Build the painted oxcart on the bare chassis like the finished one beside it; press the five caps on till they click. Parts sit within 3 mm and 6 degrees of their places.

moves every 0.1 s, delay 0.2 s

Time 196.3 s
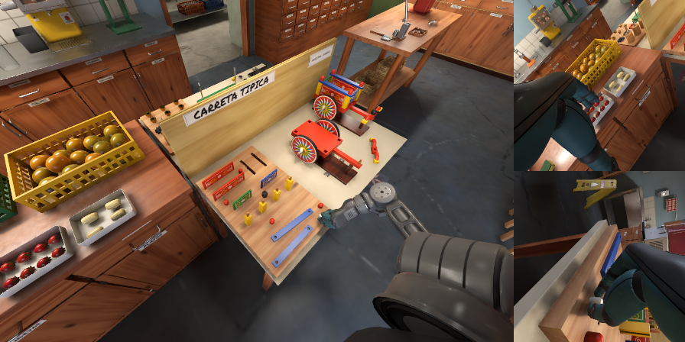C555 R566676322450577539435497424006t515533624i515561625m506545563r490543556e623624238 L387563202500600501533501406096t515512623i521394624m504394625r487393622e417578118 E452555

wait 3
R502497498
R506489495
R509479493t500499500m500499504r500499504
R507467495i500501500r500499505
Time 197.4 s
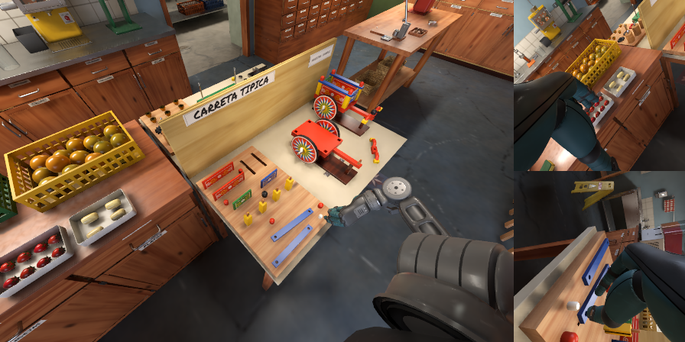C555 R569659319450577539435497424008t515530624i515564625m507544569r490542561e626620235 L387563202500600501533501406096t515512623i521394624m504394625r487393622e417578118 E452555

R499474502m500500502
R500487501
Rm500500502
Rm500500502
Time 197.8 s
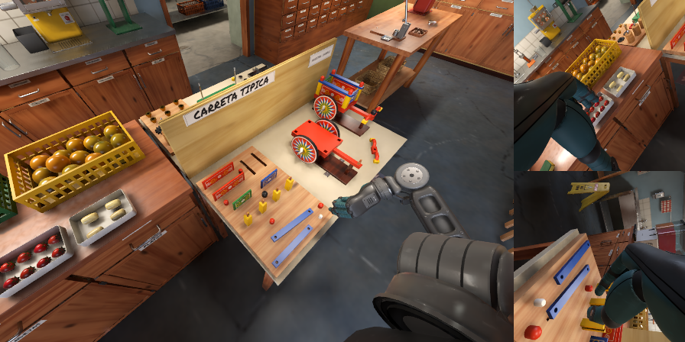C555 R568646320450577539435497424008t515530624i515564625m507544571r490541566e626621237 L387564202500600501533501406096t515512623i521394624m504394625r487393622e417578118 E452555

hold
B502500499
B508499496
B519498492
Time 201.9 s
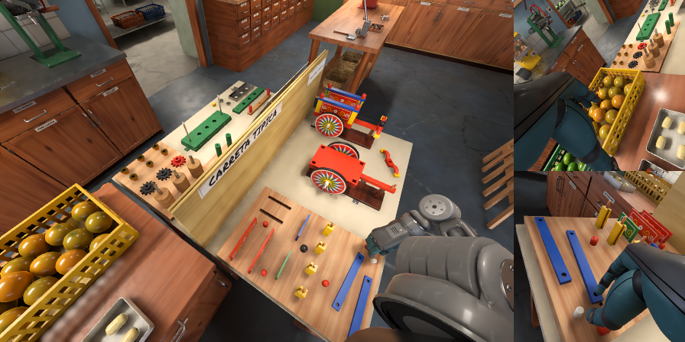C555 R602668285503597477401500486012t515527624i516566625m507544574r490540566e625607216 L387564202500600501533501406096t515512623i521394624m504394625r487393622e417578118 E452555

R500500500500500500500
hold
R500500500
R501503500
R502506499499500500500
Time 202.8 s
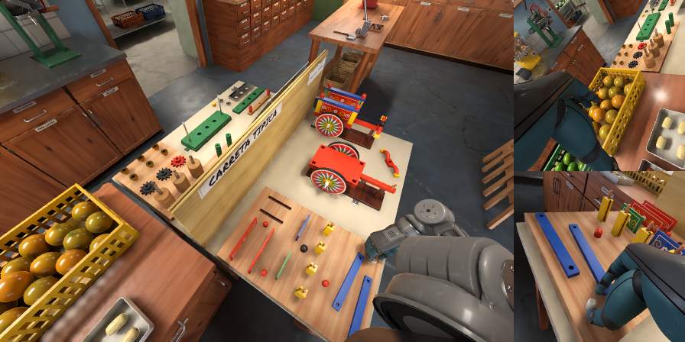C555 R603673284503597474401500488012t515527624i516566625m507544574r490540566e625608217 L387564202500600501533501406096t515512623i521394624m504394625r487393622e417578118 E452555

R500504499
hold
hold
R500500500t500506500i500495500
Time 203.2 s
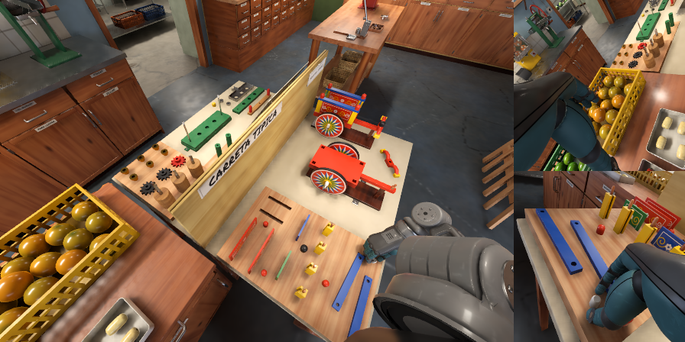C555 R603675283503597474401500488012t515527624i516566625m507544574r490540566e625609216 L387564202500600501533501406096t515512623i521394624m504394625r487393622e417578118 E452555

hold
Ri500495500
Rt500504500i500494500
Rt500504500
Rt500501500i500498500
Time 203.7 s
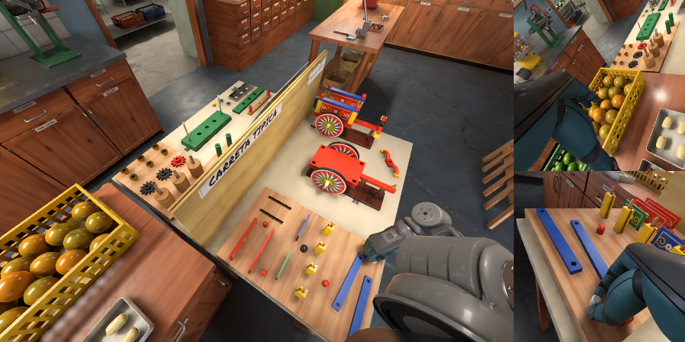C555 R603675283503597474401500488004t515533624i516561626m507544574r490540566e625609217 L387564202500600501533501406096t515512623i521394624m504394625r487393622e417578118 E452555

Rt501506498i501493498m500500499r500500499
Rt501513496i502487495m500500497r500500497
Rt502517494i503483493
Rm500500497r500500497
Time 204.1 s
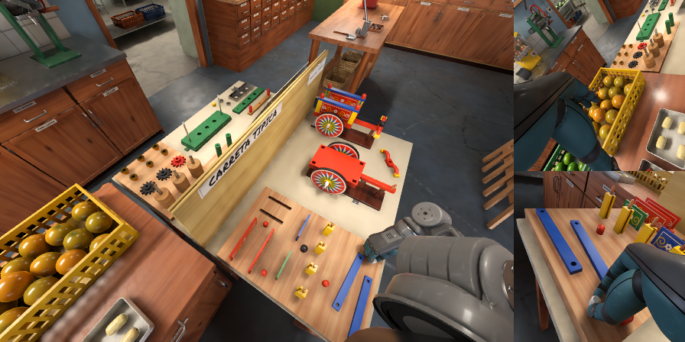C555 R603675283503597474401500488002t515534624i516558626m507544573r490541565e625609217 L387564202500600501533501406096t515512623i521394624m504394625r487393622e417578118 E452555

Rt502518494i503483494m500500497r500500497
Rm500500497
Rm500500497r500500497
R500498500
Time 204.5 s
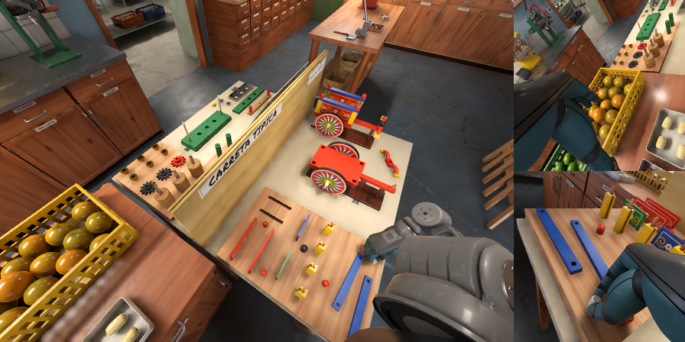C555 R603675283503597474401500488001t515535624i516558626m507544570r490541561e625609217 L387564202500600501533501406096t515512623i521394624m504394625r487393622e417578118 E452555

R500486500i503483493m500500497r500501497
R500473501
R501461507500501500500m500500497r500501498
R501454516500503500500
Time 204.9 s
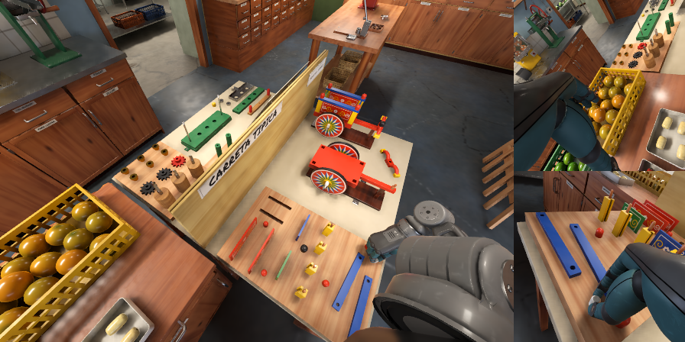C555 R603671283503597474401500488001t515535624i516558626m507544567r490541558e625608216 L387564202500600501533501406096t515512623i521394624m504394625r487393622e417578118 E452555

R501457531500505500500m500500497r500501499
R500463543500506501500
R500466549500507501500
R500467549500508500500
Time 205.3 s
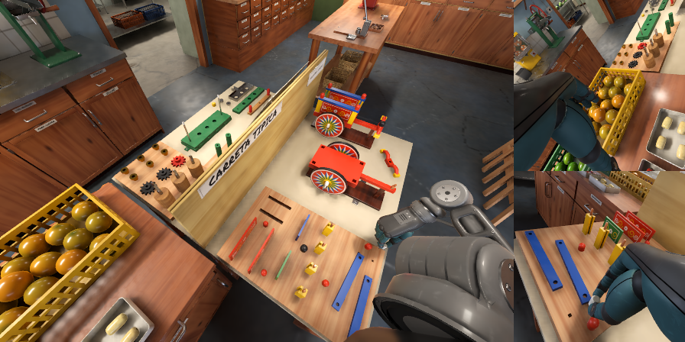C555 R603653293502597474400500493001t515535624i516557626m507544564r490542557e629605220 L387564202500600501533501406096t515512623i521394624m504394625r487393622e417578118 E452555

R500470551500509500500
R500474553500509500500
R500478554500509500500
R500483555500510500500
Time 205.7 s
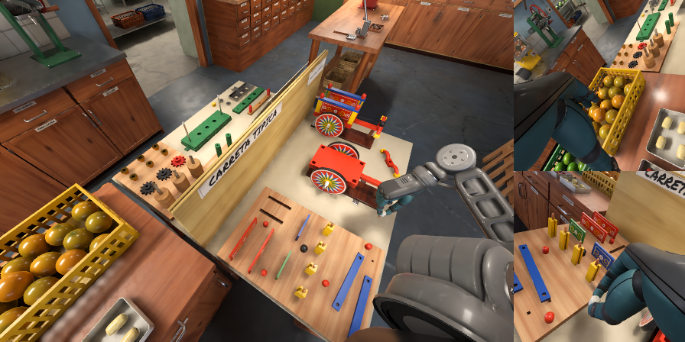C555 R603639315498597474400500505001t515535624i516557626m507544563r490543556e637606240 L387564202500600501533501406096t515512623i521394624m504394625r487393622e417578118 E452555

R500489557501510500500e501500548
R500494559501510500500e494506549
R500497559501510500500e492503548
R500499559500510499500
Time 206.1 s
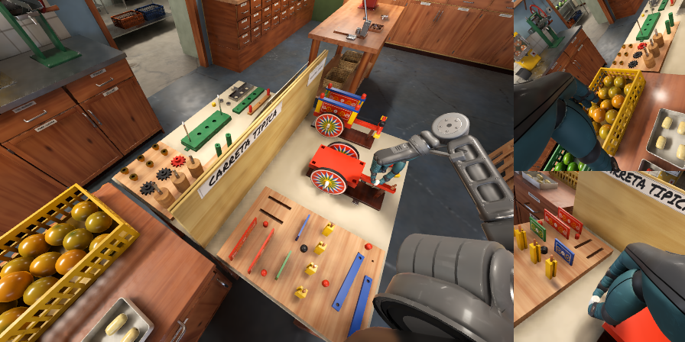C555 R603632343493596475402499522001t515535624i516557626m507544563r490543556e638606267 L387563202500600501533501406096t515512623i521394624m504394625r487393622e417578118 E452555

R500501558500510499500
R500502559501510500500
R500503559501509500500
R500504559501509499500
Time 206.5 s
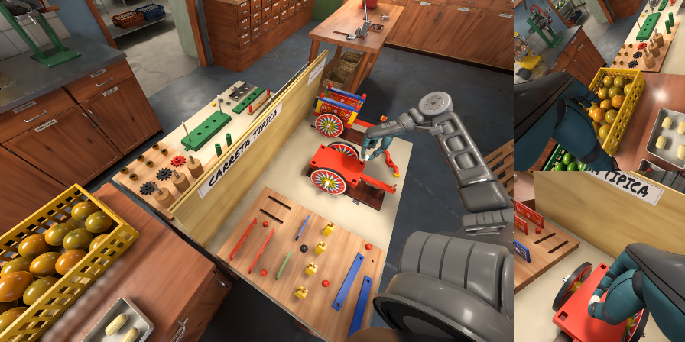C555 R602631365490596475406499534001t515535624i516557626m507544563r490543556e636604282 L387563202500600501533501406096t515512623i521394624m504394625r487393622e417578118 E452555

R499510557501509499500e484476543
R499519552501508500500e481476540
R501534535501507499500e483490526
R502545517502506499500e490503510
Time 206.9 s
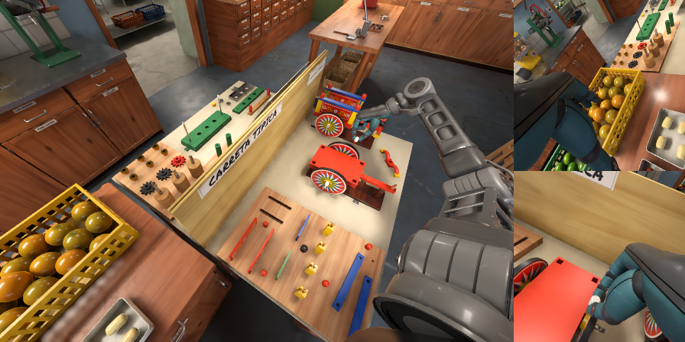C555 R602634390487596476412499547001t515535624i516557626m507544563r490543556e629595302 L387563202500600501533501406096t515512623i521394624m504394625r487393622e417578118 E452555

R501544504501504499500t503518494m500501500r499501499
R500532500501503500500
R499517500
hold
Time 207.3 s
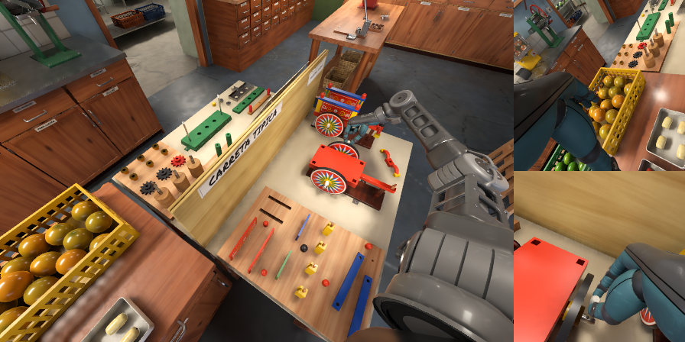C555 R602650398486597478415500553002t515535624i516557626m507545563r490543556e624593310 L387563202500600501533501406096t515512623i521394624m504394625r487393622e417578118 E452555

hold
hold
R501501500500500499500
R501503501499500499500
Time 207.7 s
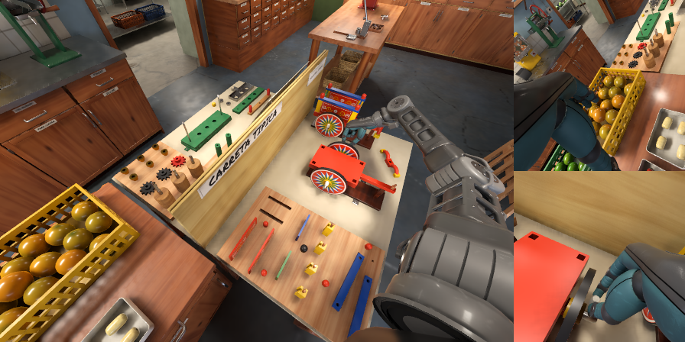C555 R602653397485597479416499554002t516535624i516558626m507545563r489544556e623595309 L387563202500600501533501406096t515512623i521394624m504394625r487393622e417578118 E452555

R502505502499500498500
R501504502
R501503501
R500502500
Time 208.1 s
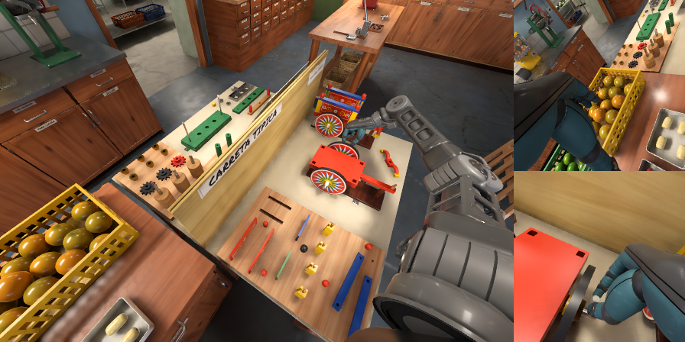C555 R603654398488597478416501554002t516535624i516558626m507545563r489544556e623595310 L387563202500600501533501406096t515512623i521394624m504394625r487393622e417578118 E452555

R500502500
R500502500
R500502500
R500502500
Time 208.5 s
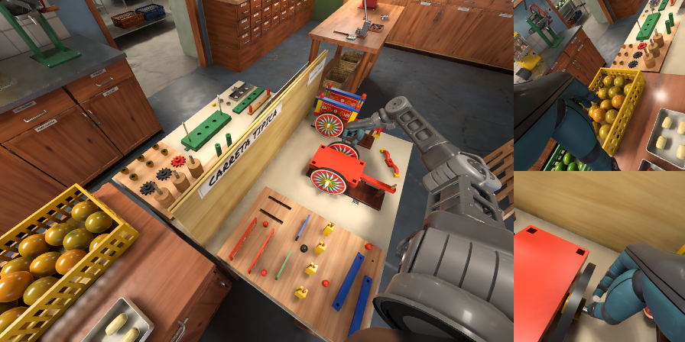C555 R603655398488597478416501554002t516535624i516558626m507545563r489544556e622595311 L387563202500600501533501406096t515512623i521394624m504394625r487393622e417578118 E452555

R500503500
R500503500
R500504500
R500506500
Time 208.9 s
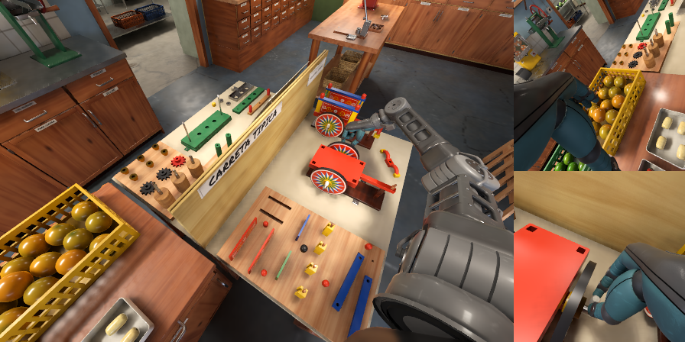C555 R603656398488597478416501554002t516535624i516558626m507545563r489544556e622595311 L387563202500600501533501406096t515512623i521394624m504394625r487393622e417578118 E452555

R500506500
R500506500
R500506500
R500506500
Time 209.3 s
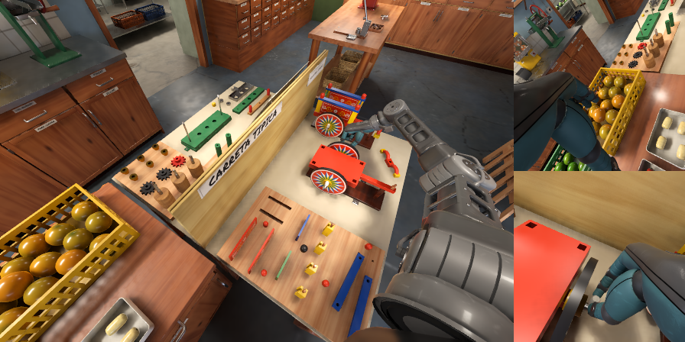C555 R603659398488597478416501554002t516535624i516558626m507545563r489544556e621596311 L387563202500600501533501406096t515512623i521394624m504394625r487393622e417578118 E452555

R500505500
R500504500
R500500500
hold
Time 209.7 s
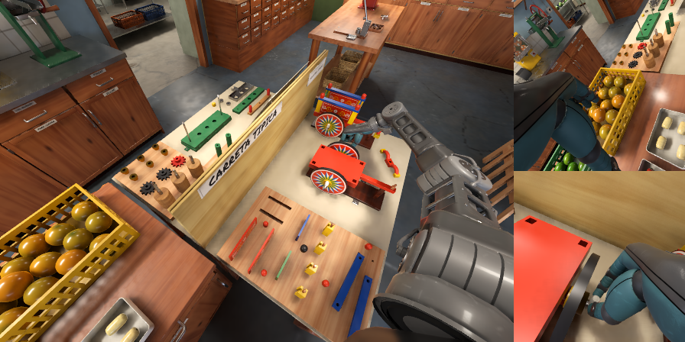C555 R603661398487597478416501554002t516535624i517557626m507545563r489544556e620597312 L387563202500600501533501406096t515512623i521394624m504394625r487393622e417578118 E452555

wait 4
Rt502514495i502487495
Rt501506498i501495498
Rt500499500i500501500
Rt500497500i500503500
